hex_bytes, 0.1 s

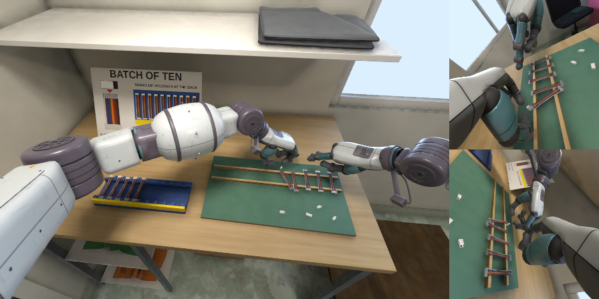R 359 542 451, 10 90 42, -80 -17 57, 0, tips 44 96 117, 40 136 150, 8 49 80. L 191 595 508, 7 100 2, -97 7 -21, 10, tips 25 -37 133, 26 -79 135, 8 -54 93. Base. Head 0 46. Camera 631, 0 72 70, 100 0 0

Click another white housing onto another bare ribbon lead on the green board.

800800800800800800FFF8008008008008008008008008008518117FE8007F979BEB7800800800800800800800800800800800800800800
